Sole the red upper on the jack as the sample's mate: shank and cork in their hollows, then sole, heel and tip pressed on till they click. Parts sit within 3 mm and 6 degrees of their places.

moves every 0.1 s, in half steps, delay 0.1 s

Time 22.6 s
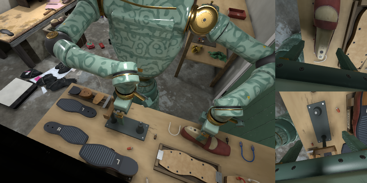C555 R493630316500600500466500406110e431579355 L578654303500600500452500412088e633589349

L506566493
L509572496
L509566498498500499500
L507554498
L504540499
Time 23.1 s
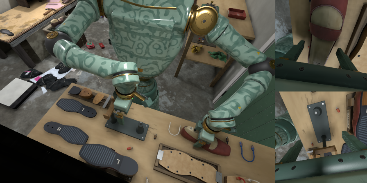C555 R493630316500600500466500406110e431579355 L579670301500600500458500409088e630596349

L502522499
hold
hold
hold
L499498502500500500460
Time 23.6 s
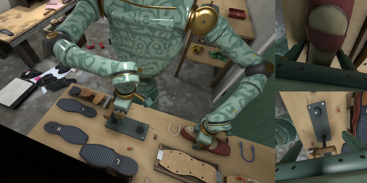C555 R493630316500600500466500406110e431579355 L580675301500600500458500409088e629599349

L499498502500500500460
L500498500500500500460
L500498500500500500490
L500498500500500500490
L500498500500500500490
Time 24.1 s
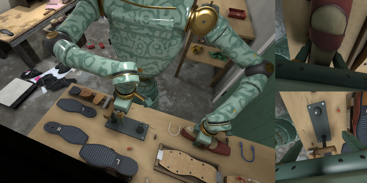C555 R493630316500600500466500406110e431579355 L580675301500600500458500409055e629599349

L500498500500500500490
L500498500500500500490
hold
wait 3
R491494518496504476478 L499474502
R479488538491506452500 L499446502
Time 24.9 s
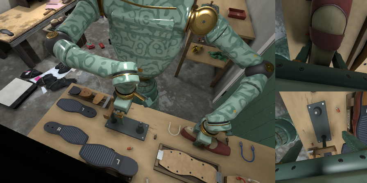C555 R493630316500600500466500406110e431579355 L580675301500600500458500409053e629599349

R463482556483508433500 L493416504503498505500
R459478565482510422500 L480400511507498512500
R458474569482512416500 L456402523516496525500
R456472569481510414500e409612684 L432412535523492538500
R453470570480510415500e439596697 L413422544524492542500
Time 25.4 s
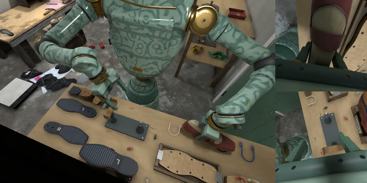C555 R485626329556582486462510408088e400600381 L575656303489599506460501408053e633590349

R451470571482510416500 L405426548524492542500
R452472568483510420500 L401432549526492542500
R452476559483510427500 L397436550527492545500
R460484545486510440500 L397438548525492544500
R471494531490508456500 L397438550526492542500
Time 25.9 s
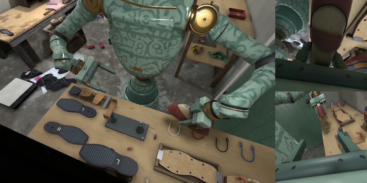C555 R473618347593521470466523409088e392618428 L550638315452584524466507406053e632589348

R484498518495504474500 L395440549526492542500
L395442549525490544500
L397444548525490544500
L397444550527492545500
L395444549525492544500
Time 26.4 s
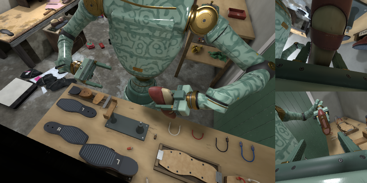C555 R469617351594500466467526409088e396622439 L523623327422552534469515406053e627599346

R498500501 L397448548525490544500
L404454548524490542500
L413462542523492538500
L431476533519494530500
L450490523514496523500
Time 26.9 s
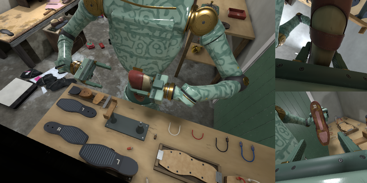C555 R468618351594500466467526409088e396622439 L497612339407512535469523408053e613619348

L475496514
L492498506503498505500
hold
hold
R527498493
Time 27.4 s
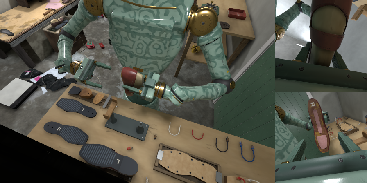C555 R469618351594500466467526409088e396622439 L490611342405500533468526409053e607627351

R552498485498498501500
R570498480
R574498479
R572496481
R563496482
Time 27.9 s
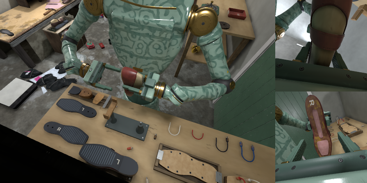C555 R482617347594500467468525409088e401628431 L490611342405500533468526409053e607627351

R557498483
R553500482
R546500484
R534498489
R520498495
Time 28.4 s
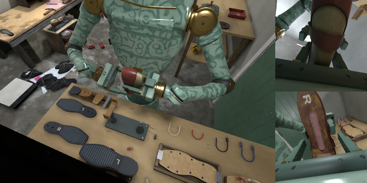C555 R497617342594500467468525408088e408633421 L490611342405500533468526409053e607627351

hold
R500500500498500499500
hold
hold
R499500502500500500460
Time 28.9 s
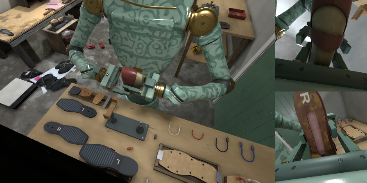C555 R500617341594500467468524408088e409634419 L490611342405500533468526409053e607627351

R499500502500500500460
R499500502500500500460
R500498500500502500460
R500498500500500500490 L501496502500500500490
R500498500500500500490 L500496500500500500490
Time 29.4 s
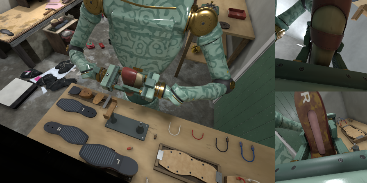C555 R500617342594500467468524408058e409634419 L490611342406499533468526409052e607627351

R500500500500500500490 L499498502500500500490
hold
L501498502
hold
hold
hold
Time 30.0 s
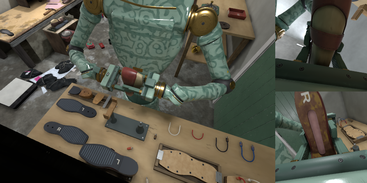C555 R500617342594500467468524408057e410634419 L490611342406500533468526409052e607627351

hold
L499498502500500500536
hold
hold
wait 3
L514500496
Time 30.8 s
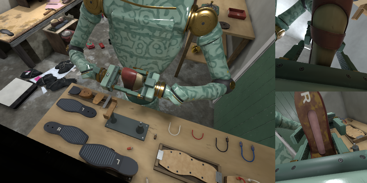C555 R500617341594500467468524408059e409634419 L490611342406500533468526409088e607627351

L539500488
L562500480
L578500474
R502490499502500507500 L587500470501502498500
R501478496505498520500 L594502468499502498500
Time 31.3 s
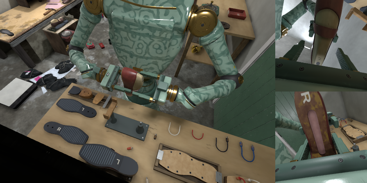C555 R500617341594501467468525408059e409634419 L504611337405500533468526409088e616622355

R501466488507494533500 L594508468492502485500
R500462477508494544500 L594518470483506466500
R500460465511494549500 L589526473475508449500
R496464455513494551500 L581530477469508439500
R495470451513494551500 L579532478466510435500
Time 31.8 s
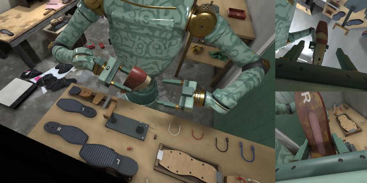C555 R500610335589537473464520409059e400617398 L528615329411530534471521407088e632603357

R494480446511494551500 L579532478466510435500
R495496445510494553500 L581528477466510435500
R495514445510494553500 L584526476466510435500
R493532452512494553500 L584524474468508435500
R491548464513494551500 L582522475468508437500
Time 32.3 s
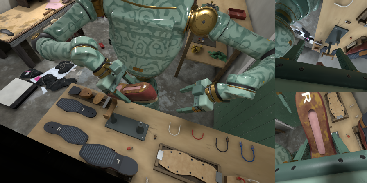C555 R498610321561578485463511408059e406590371 L549623323449583524472510405088e636584353

R491558475510494553500 L575518477469508441500
R490562485510494553500 L564514480473508449500
R490560493511494551500e564478466 L550510483478508459500
R490556497510494546500e564484470 L539508486484506468500
R491546502508496538500e556484476 L525504492491504481500
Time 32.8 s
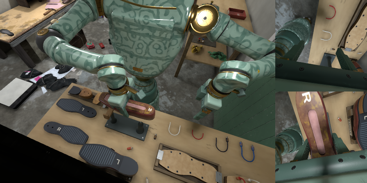C555 R495627315518598497464504407059e423578358 L567627317493600503468501405088e634583349

R493534502506496529500 L511500499496502491500
R495520503503498519500 L501500502
hold
hold
hold
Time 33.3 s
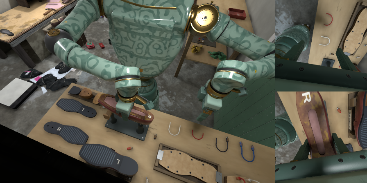C555 R493634315498600501466500406059e433576354 L569627316500600500467500406088e633583348

hold
hold
R501496502 L501500504
hold
hold
hold
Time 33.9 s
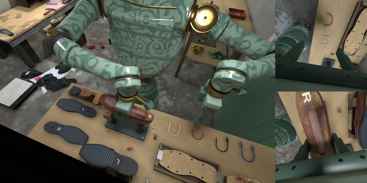C555 R494633316499600501466500406059e433576354 L569627317500600500467500406088e634583348

R501500502501498498500
R501506502499498496500
R501508502500498494500
R499508502500498494500
R499506502499500496500
R501508502499500496500
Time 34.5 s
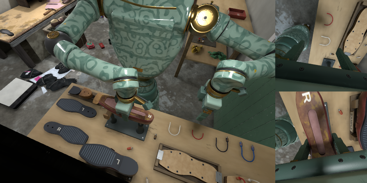C555 R494636316503600501468501405059e431579355 L569627317500600500467500406088e634583348

R499506502
R499506502
hold
hold
hold
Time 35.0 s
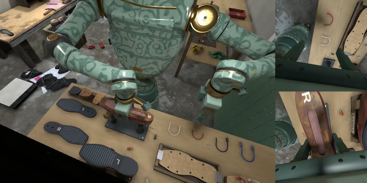C555 R494638316505600500468502405059e430581355 L569627317500600500467500406088e634583348

R500498500499500502509
hold
hold
R499496502500500500509
R499496502500500500509
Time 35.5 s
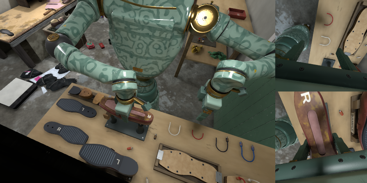C555 R494638316504600500468501405062e430581355 L569627317500600500467500406088e634583348

hold
R500496500500500500509
hold
R501500502
R501504502500500500509
R499508502
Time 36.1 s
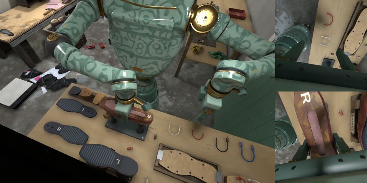C555 R494638316504600500468501405064e430581355 L569627317500600500467500406088e634583348

R500510500
R502512501
R506512502500500500509
R506510502
R501514502
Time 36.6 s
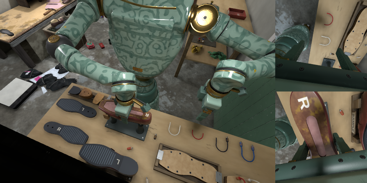C555 R494641316504600500468501405064e430582356 L569627317500600500467500406088e634583348

hold
R498508501
R498502501
hold
hold
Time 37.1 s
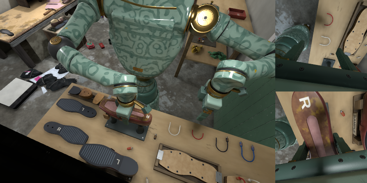C555 R494643316504600500468501405065e431584356 L569627317499600500467500406088e634583348

R498502501500500500523
hold
hold
hold
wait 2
R499488502
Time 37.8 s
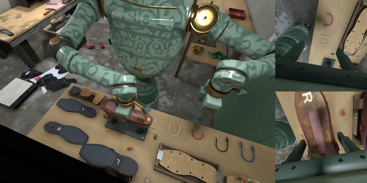C555 R494643316504600500468501405088e431584356 L569627317499600500467500406088e634583348

R499466502
R499450502
R499446502
R500450500
R500460500
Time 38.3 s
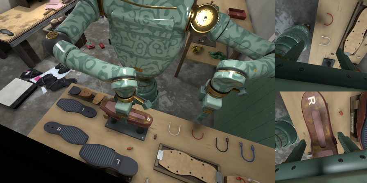C555 R494634316504600500468501405088e430578355 L569627317499600500467500406088e634583348

R500474500
R499488502
hold
hold
hold
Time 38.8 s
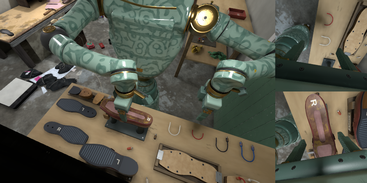C555 R494628316504600500468501405088e430574355 L569627317500600500467500406088e634583348

hold
R481490517500516500496
R460482539500534500500
R443478555501548498496
R434482565502556499500
R428492571504562501496
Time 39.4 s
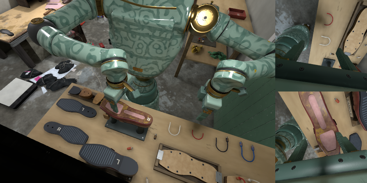C555 R485625324505600499444501417080e421570359 L569627317499600500467500406088e634583348

R428506573504564501500
R429524569504564499496
R432542566504564499500e435512554
R441562556504564501496e447528548
R452578547504564501500
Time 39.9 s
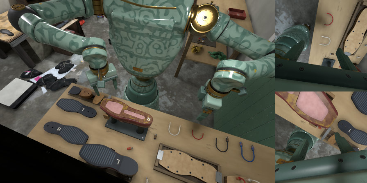C555 R466631342504600498408503462068e401566372 L569627317499600500467500406088e634583348

R465590536504564501496 L500500500
R476594527504562501500
R485592517503558503496
R492582508501552502500
R495566503502540501496
